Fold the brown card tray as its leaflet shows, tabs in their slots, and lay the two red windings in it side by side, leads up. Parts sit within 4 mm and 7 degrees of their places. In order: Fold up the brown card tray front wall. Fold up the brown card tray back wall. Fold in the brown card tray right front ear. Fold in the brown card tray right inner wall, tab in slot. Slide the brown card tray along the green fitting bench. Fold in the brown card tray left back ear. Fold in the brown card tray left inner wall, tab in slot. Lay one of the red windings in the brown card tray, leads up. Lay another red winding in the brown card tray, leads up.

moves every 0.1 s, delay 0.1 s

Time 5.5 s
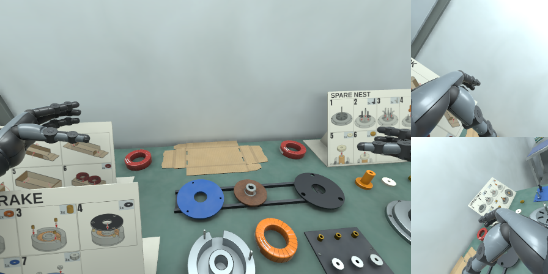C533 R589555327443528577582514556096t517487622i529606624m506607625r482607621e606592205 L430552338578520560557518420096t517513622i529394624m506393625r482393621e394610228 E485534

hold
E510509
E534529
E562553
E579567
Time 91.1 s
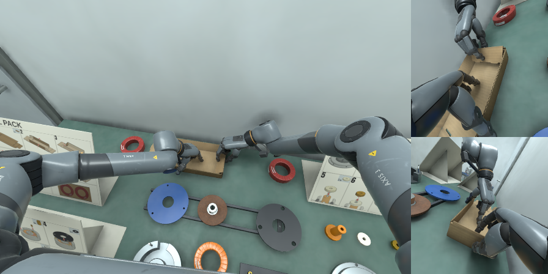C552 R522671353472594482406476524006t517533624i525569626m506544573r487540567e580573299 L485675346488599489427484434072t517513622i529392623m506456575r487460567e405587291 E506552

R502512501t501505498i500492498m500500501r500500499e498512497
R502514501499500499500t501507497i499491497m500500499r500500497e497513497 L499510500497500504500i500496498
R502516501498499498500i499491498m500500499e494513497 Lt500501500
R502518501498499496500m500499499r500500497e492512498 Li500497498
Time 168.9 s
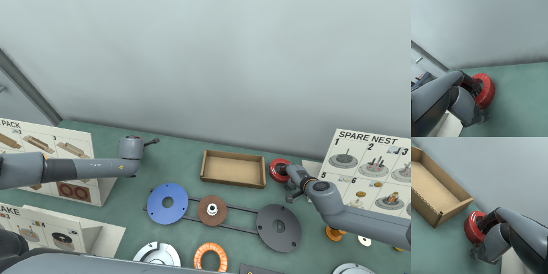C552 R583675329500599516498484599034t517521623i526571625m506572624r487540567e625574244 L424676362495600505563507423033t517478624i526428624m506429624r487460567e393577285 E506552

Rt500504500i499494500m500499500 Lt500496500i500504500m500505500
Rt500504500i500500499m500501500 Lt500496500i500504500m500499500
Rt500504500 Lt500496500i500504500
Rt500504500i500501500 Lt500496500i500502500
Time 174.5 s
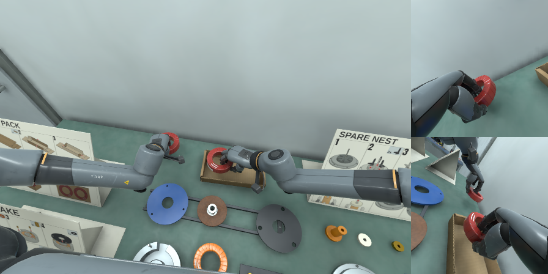C552 R526657335484597516428478565018t517534623i525568625m506569625r486543556e615571271 L462659351498598518509518402018t518466623i525433625m506431625r486457556e393572286 E506552

R500517498503500503500
R500520499t503521492m500486494
R500521498 Lt503477491m500514494
R499521499
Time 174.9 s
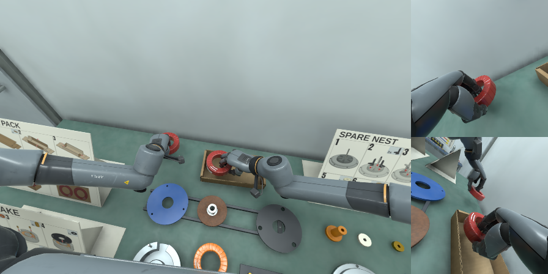C552 R525665336481597518428474565018t517534623i525568625m506569625r486543556e613582266 L462659351498598518509518402018t518466623i525433625m506431625r486457556e392572286 E506552

R499518499
R500512499
R500505498
hold
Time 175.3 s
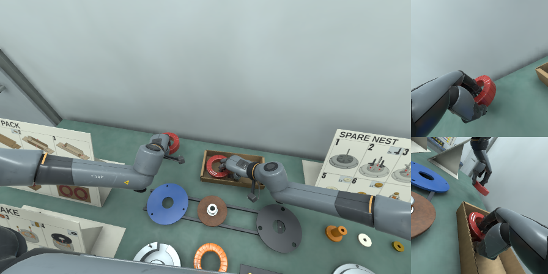C552 R526674336481597518428474565018t517534623i525568625m506569625r486543556e610590262 L462659351498598518509518402018t518466623i525433625m506431625r486457556e393572286 E506552

hold
R500498499
R500498499
hold
Lt502478492
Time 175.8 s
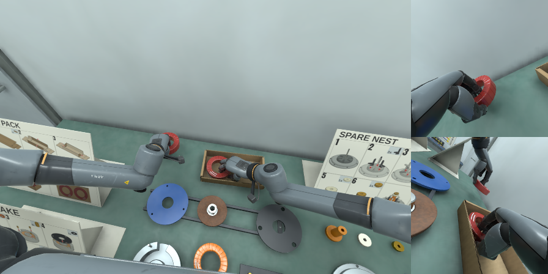C552 R526675336481597518428474565018t517534623i525568625m506569625r486543556e610591262 L462659351498598518509518402018t518466623i525433625m506431625r486457556e393572286 E506552

hold
R499497498
Rt502521492
hold
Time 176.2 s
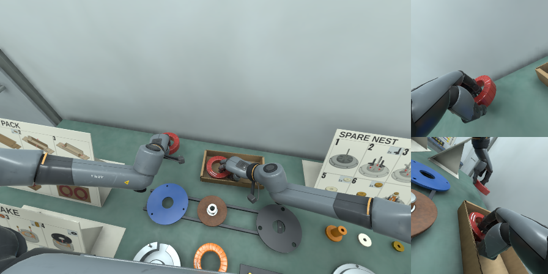C552 R525674335481597518428474565018t517534623i525568625m506569625r486543556e610591262 L462659351498598518509518402018t517467623i525433625m506431625r486457556e393572286 E506552

hold
R501499499
R501500499
R501500498
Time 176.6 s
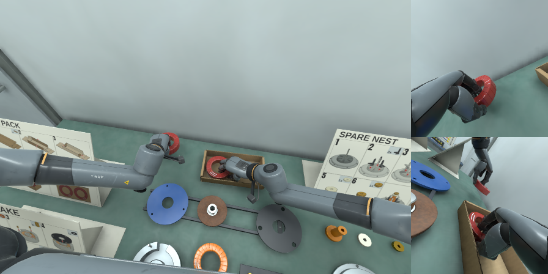C552 R525675335481597518428474565018t517534623i525568625m506569625r486543556e610592262 L462659351498598518509518402018t517467623i525433625m506431625r486457556e393572286 E506552

hold
hold
R500498499
hold
hold
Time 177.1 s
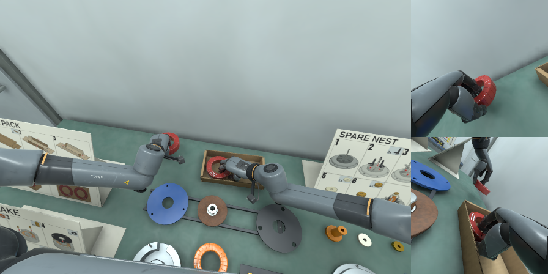C552 R526675335481597518428474565018t517534622i525568625m506570625r486543556e610591262 L462659351498598518509518402018t517467623i525433625m506431625r486457556e393572286 E506552

hold
R500497499
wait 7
R500499499500500500500t502516495i499489497m500488495
Rt501506498i500496499m500495498
Rt500499500i500501500m500501500
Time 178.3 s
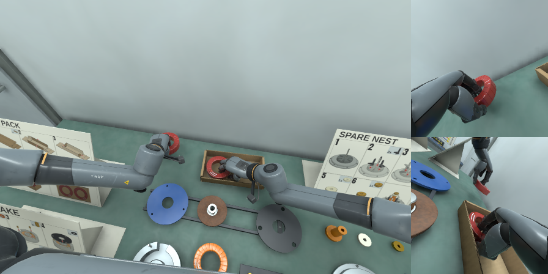C552 R525675335482597518428475565018t517534623i525568625m506569625r486543556e610591263 L462659351498598518509518402018t517467623i525433625m506431625r486457556e393572286 E506552

Rt500499500i500501500m500501500
Rt500498500i500502500m500502500
Rt500498500i500502500m500502500
Rt500494500i500505500m500504500r500500501
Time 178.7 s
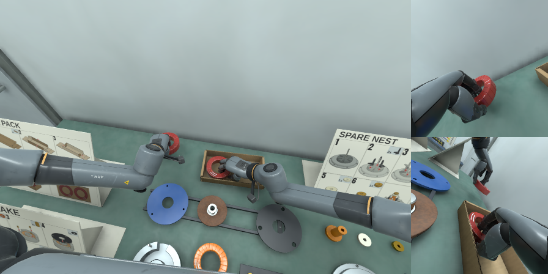C552 R525674335482597518428474565023t517532623i526570625m506572625r486543556e610591263 L462659351498598518509518402018t517467623i525433625m506431625r486457556e393572287 E506552

Rt500490500m500503499r500499505
Rt500489501i500502500m500501500r500497507
Rt500489501i500498500m500498500r500498507
Rt500490501m500497500r500499505
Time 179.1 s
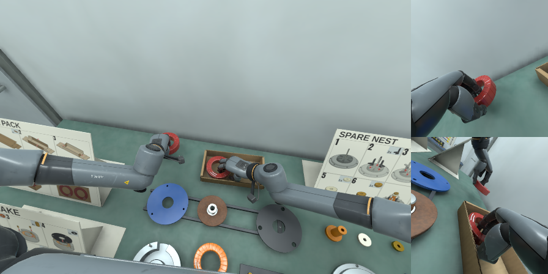C552 R525674336481597518428474565033t517526622i526575625m506575625r487541561e610591262 L462659351498598518509518402018t517467623i525433625m506431625r486457556e393572287 E506552

R501503499t500491501r500500503
R501505499t500491501r500500502
R500505499
R500504500 L502498499501501500500
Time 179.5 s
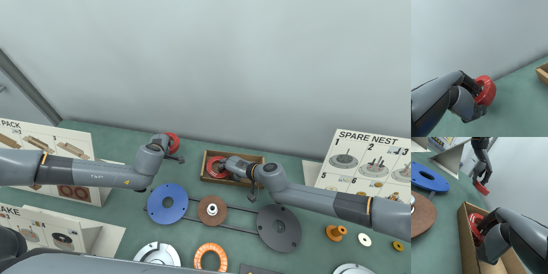C552 R525674336481597518428474565033t517522623i526572625m506572625r487540566e610591263 L462659351498598518509518402018t517467623i525433625m506431625r486457556e393572287 E506552

R500494500 L514498496501507500500
R501482499t500492502 L529498493501514500500
R505472499t500499501 L537498490501517499500
R512468498500502500500t500505500 L538497489501518499500e509504508
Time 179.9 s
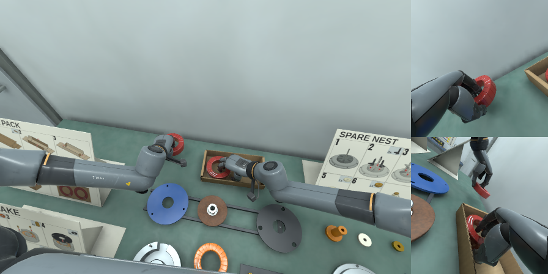C552 R525670336482597518428474565041t517515624i526572625m506572625r487540566e612587264 L468659349500598518499518402018t517467623i525433625m506431625r486457556e394573287 E506552

R525472495501504501500t500507499 L537497489502518499500e511503510
R539478493502506502500 L536497490502518499500e510503509
R548483492502507503500 L536498489501518499500e511504509
R551484492502507503500 L537497489501518499500e512503510
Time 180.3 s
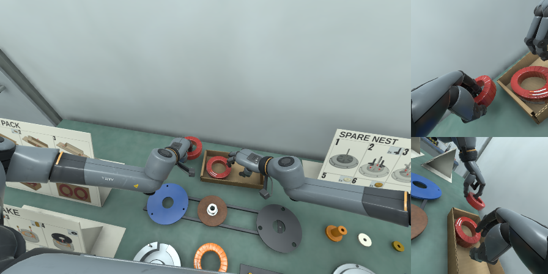C552 R535659334481596520432472568035t517521624i526572625m506572625r487540566e620578258 L485659345506598518473519406018t517467623i525433625m506431625r486457556e398574291 E506552

R552486492502507503500 L537498490501517499500e514504511
R552486492503507502500 L537497491502517499500t504478492i499515495m500515493e515504511
R552486492503507502500 L536498490501518499500e515503511
R552486492502508502500 L535497490501518499500e516502511
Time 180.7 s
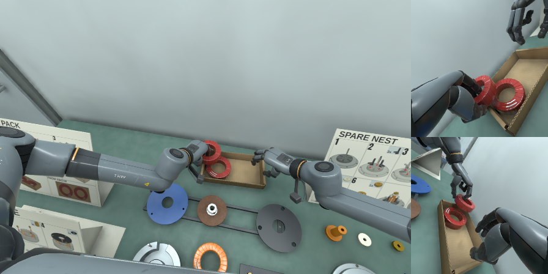C552 R557652331480595526440468574035t517521623i526572625m506572625r487540566e626576237 L501659341511598516449520416018t517467623i525433625m506431625r486457556e404576296 E506552

R553487492502508502500 L536498490501518498500e518502512
R551487492503507502500 L537497490501517498500e520502512
R535492494502505502500 L536498490501517499500e521501512
L536497491501518499500e522500512
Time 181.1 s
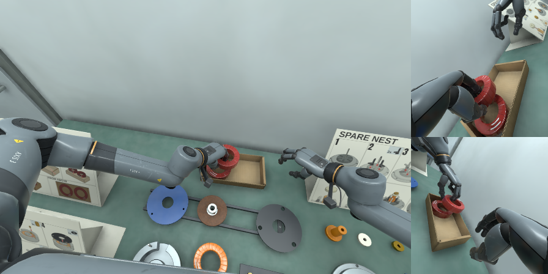C552 R578645328480593531449463578035t517521623i526572625m506572625r487540566e626574219 L517659337517598513429521432018t518467623i525433625m506432625r486457556e412576302 E506552

L536497491501518498500e525501512
R500500501 L534497491501517498500e525500511
L522497494501511499500e515500506
Le506501502
